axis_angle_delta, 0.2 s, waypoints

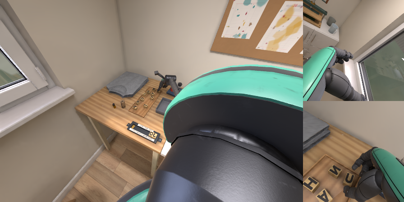R 465 -716 52, 36 14 -92, 37 -93 1, 26, tips 15 19 124, 15 76 126, 6 43 74, -10 40 66, -22 39 60. L 346 445 625, 94 24 -24, 28 -95 14, 96, tips 15 12 123, 21 -106 124, 4 -106 125, -13 -107 122, -28 -104 102. Base. Head -52 42. Camera 67 -66 607, 43 -59 -68, -79 -61 3

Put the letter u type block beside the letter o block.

right position: 0.4 -0.4 -1.8; rotation: -0.02 0.83 -0.55 0.8; gripper: 1.6; thumb: 0.0 0.6 0.0; index: 0.0 -0.6 0.0; middle: 0.0 0.0 0.0; little: 0.0 0.0 0.0
left position: 0.1 0.0 0.0; rotation: 0.25 -0.97 -0.02 0.1
base: 0.0 0.0 0.0
head: 0.7 0.1
